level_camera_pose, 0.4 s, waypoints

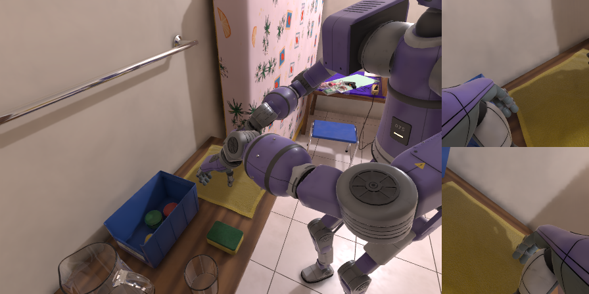R 28 579 739, -2 100 0, -90 -2 44, 64, tips 15 7 125, 21 86 126, 4 86 126, -12 87 122. L -40 514 521, 5 99 9, 90 -1 -44, 62, tips 15 -8 124, 21 -85 126, 4 -85 125, -12 -86 122. Camera 622, -4 59 81, 100 7 0
R507645435498600500410498544064t500500500i500500500m500500500r500500500 L490628380505599509590499456062t500500500i500500500m500500500r500500500

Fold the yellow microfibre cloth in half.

R508647436499600500410499544065t500499500 L485648390504599510590501455062
